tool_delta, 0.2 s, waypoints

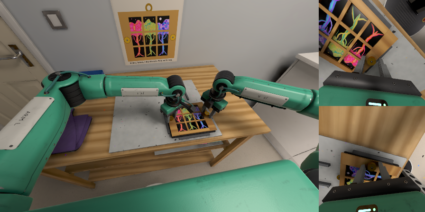R 258 506 390, -1 100 0, 57 0 -82, 40. L 60 506 358, 0 100 0, -77 0 -63, 40. Base. Head -10 49. Camera 556, 0 75 66, 100 0 0

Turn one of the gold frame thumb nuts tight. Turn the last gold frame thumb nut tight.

R501500478500500499500 L499501478500500499500 B500500500 E499500
